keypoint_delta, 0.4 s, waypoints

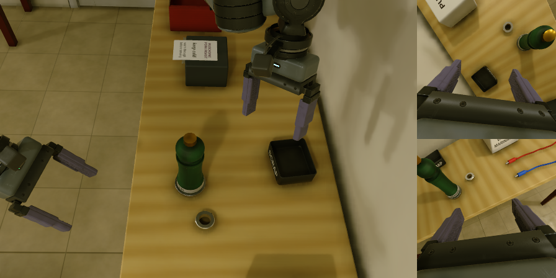R -208 595 299, 73 67 -14, -26 8 -96, 94. L 130 498 405, -1 95 -31, -74 20 65, 94. Base. Camera 1589, 3 81 58, 100 -4 0

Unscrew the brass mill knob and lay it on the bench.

R500500501501500500501500500 L501500500500500501500500501 B523465544
